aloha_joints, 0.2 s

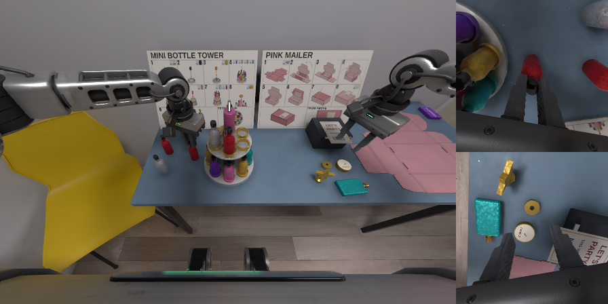R joints 113 69 -124 102 -84 77 -86, 418 -368 142, 0 0 -100, 89 45 0, 46. L joints 85 33 -98 94 -95 80 -141, 459 129 91, 0 0 -100, 39 92 0, 15. Torso joints 384. Base. Head 0 53. Camera 114 0 489, 61 0 -80, 0 -100 0
[1.489, 0.580, -1.713, 1.649, -1.655, 1.392, -2.463, 0.13, 1.980, 1.200, -2.167, 1.789, -1.469, 1.336, -1.510, 0.41, 0.384, 0.000, 0.000, 0.000, -0.002, 0.919]

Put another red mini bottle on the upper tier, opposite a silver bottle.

[1.489, 0.580, -1.713, 1.649, -1.654, 1.393, -2.463, 0.07, 1.980, 1.201, -2.167, 1.789, -1.469, 1.336, -1.510, 0.41, 0.384, 0.000, 0.000, 0.000, -0.002, 0.919]
